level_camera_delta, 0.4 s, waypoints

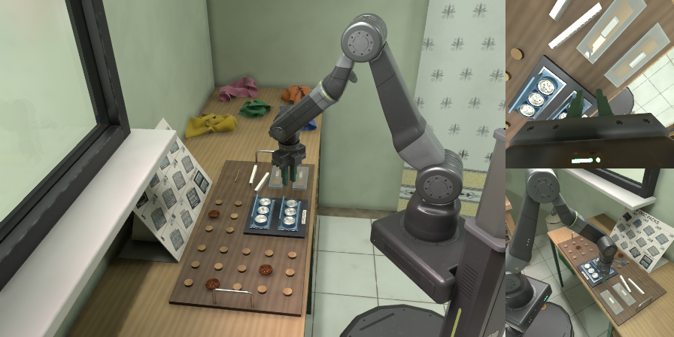R 82 853 1267, 0 100 -1, 78 0 62, 24. Base. Camera 938, -3 53 84, 100 5 0

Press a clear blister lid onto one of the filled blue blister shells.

R480505569500566499501 B500500500
